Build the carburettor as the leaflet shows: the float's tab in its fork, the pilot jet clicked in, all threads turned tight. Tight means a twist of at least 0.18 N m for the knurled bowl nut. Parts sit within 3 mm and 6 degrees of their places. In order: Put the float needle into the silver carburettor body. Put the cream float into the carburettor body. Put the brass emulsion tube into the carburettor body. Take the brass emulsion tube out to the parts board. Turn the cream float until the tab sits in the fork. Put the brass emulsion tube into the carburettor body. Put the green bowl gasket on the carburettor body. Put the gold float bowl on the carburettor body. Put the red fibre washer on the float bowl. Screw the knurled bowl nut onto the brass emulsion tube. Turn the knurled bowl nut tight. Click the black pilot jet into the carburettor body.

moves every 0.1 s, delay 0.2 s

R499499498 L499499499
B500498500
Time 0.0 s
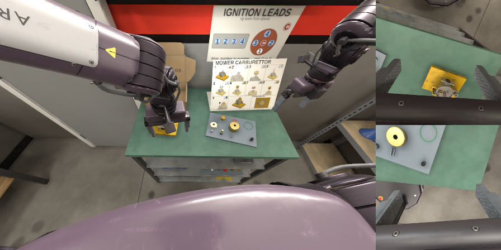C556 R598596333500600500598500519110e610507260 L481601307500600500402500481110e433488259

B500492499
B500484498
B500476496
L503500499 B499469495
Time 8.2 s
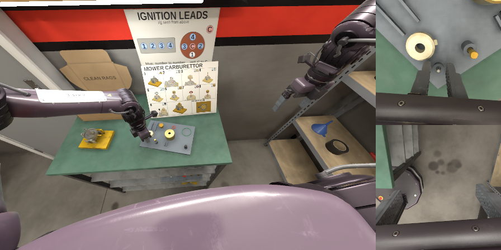C556 R598596332500600500598500519110e610507260 L441655327500600500559500419018e400542282

hold
hold
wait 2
L499490499
L498478499
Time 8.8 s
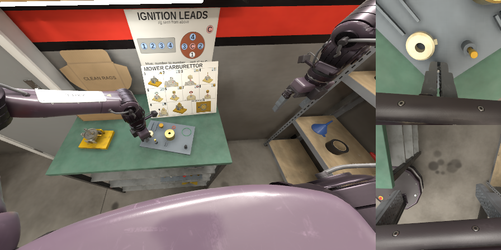C556 R598596332500600500598500519110e610507260 L441655327500600500559500419004e400542282

L495467499500501500500
L490462499500502500500
L475467500500506500500e485487484
L459475500499510500500e481492481
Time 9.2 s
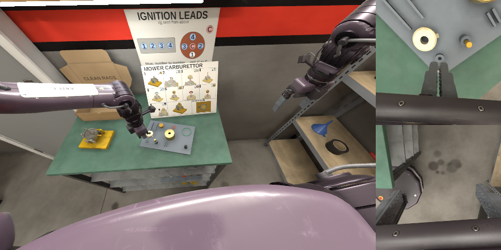C556 R598596332500600500598500519110e610507260 L440644327500600500558500418004e398537280

L450482500499511500500e478498479
L448485501500512501500e479501479
L448486501500512501500
L448486501500512501500
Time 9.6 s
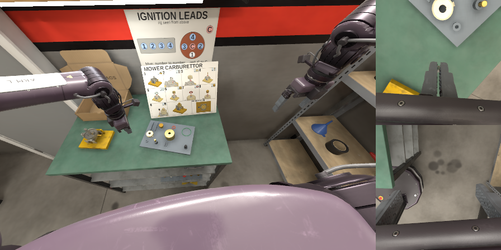C556 R598596332500600500598500519110e610508260 L422634328500600500545500411004e389533271

L449486500500512501500
L450487500501511501500
L452491501501509501500
L455495501500507501500
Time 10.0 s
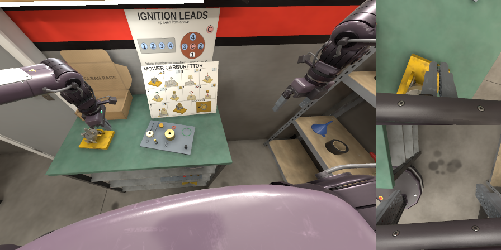C556 R598596332500600500598500519110e610508260 L400628329499600500528501404004e382531262

L462497501500504501500
L469500500500502501500e498507500
L477501499
L485501499
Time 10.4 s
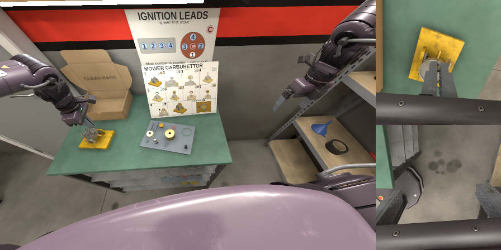C556 R598596332500600500598500519110e610508260 L382626329498600501520501402004e380531258

L493500499
L498500499
hold
hold
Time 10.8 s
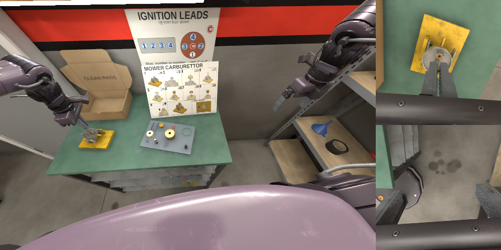C556 R598596332500600500598500519110e610507260 L376626329497600501519501402004e379533258

hold
hold
hold
L501499498
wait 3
L499500499501500500500
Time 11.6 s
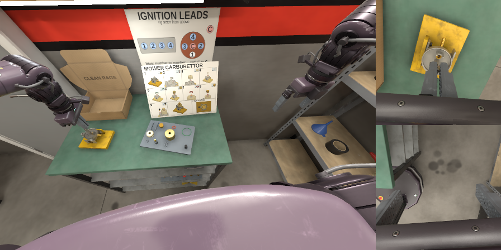C556 R598596332500600500598500519110e610507260 L377626329497600501519501402004e379533258

L499502498502500500500
L499505498502500501500
L499509498
L500513498
L500514499
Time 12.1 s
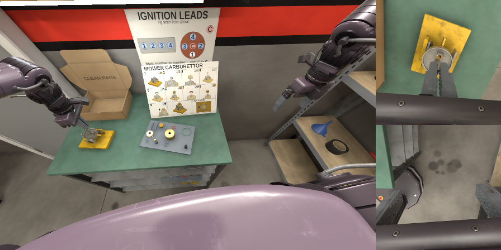C556 R598596332500600500598500519110e610507260 L376628329497600503519503402004e378533256

L500512500e499513504
L500511499
L499509498
L500506498
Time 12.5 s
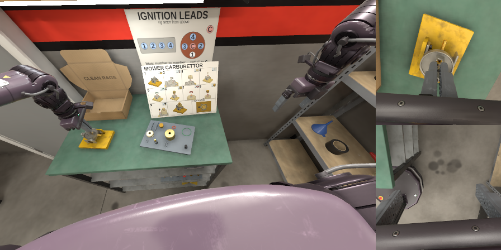C556 R598596332500600500598500519110e610507260 L376633329497600503519503402004e378537257

hold
L500500499
L500500499
hold
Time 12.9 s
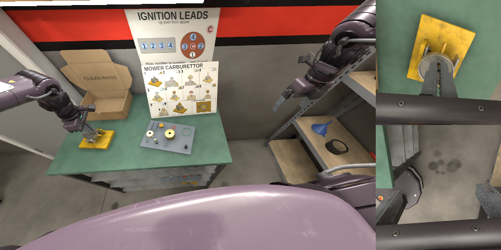C556 R598596332500600500598500519110e610508260 L376637329497600503519504402004e378539258

L500500499500500500511
hold
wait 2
L500500498
hold
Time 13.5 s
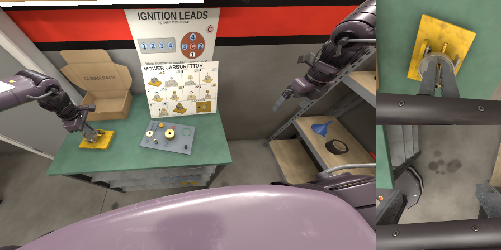C556 R598596332500600500598500519110e610508260 L376637329496600503519503402014e378539258

hold
hold
L500490498499500499500
L502480498499499498500
L508474499499496498500
